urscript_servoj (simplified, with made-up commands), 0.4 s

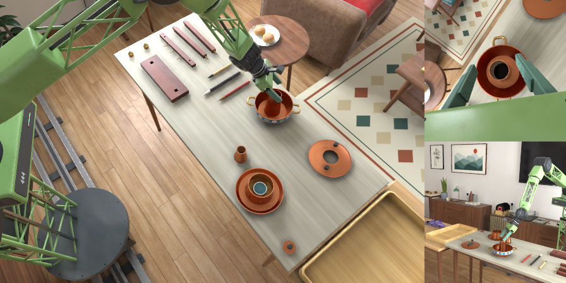R joints -16 66 88 -108 21 -43, 1063 201 147, 59 -18 -79, -31 -95 -1, 80. Torso joints 866. Camera 676 -482 1109, 7 47 -88, 98 -21 -3
servoj([-0.2774, 1.1470, 1.5306, -1.8784, 0.3629, -0.7546])
rq_move(59)
set_torso([0.866])

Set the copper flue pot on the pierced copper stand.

servoj([-0.2773, 1.1536, 1.5273, -1.8867, 0.3635, -0.7458])
